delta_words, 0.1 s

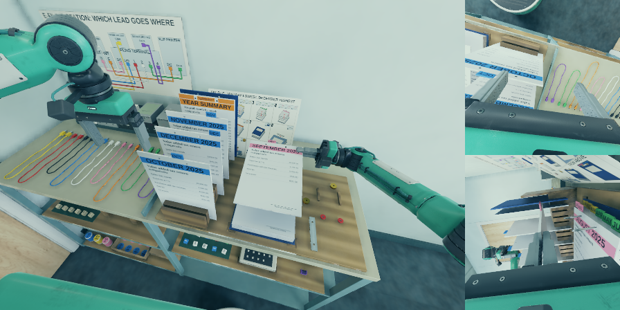R 261 522 548, -97 2 25, 3 100 4, 4. L -260 300 343, 0 100 0, -99 0 16, 110. Base. Camera 679, 0 70 71, 100 0 0

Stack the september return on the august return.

R left 3 down 34 near 17 tipnear 8 tipleft 2 close 3 L right 0 B500500500
